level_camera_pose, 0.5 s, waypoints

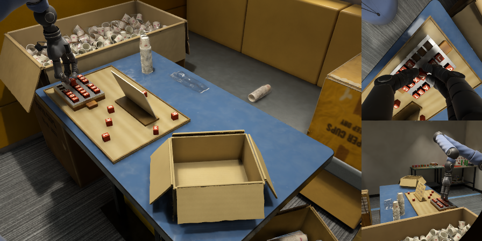R -461 646 1100, 7 100 4, 13 -5 99, 10, tips 0 -18 176, 15 10 176, -15 20 178. Base. Camera 1492, 0 62 78, 100 0 0
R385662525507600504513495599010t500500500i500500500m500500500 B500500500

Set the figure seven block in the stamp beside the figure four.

R376664522507600504534494594000t500504499i500502501m500490497
